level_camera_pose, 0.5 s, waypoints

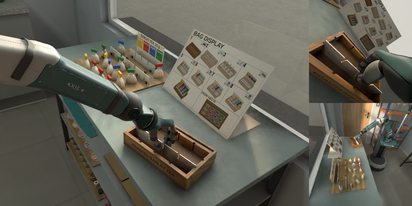R 58 584 606, 16 98 -7, 74 -7 67, 15, tips 15 31 125, 21 61 126, 4 61 125. Base. Camera 642, 3 57 82, 100 -5 0
R514646402516598493574493567015t500500500i500500500m500500500 B500500500

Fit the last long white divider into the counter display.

R514644402516598493574493567016t500499500i500502499 B501500500
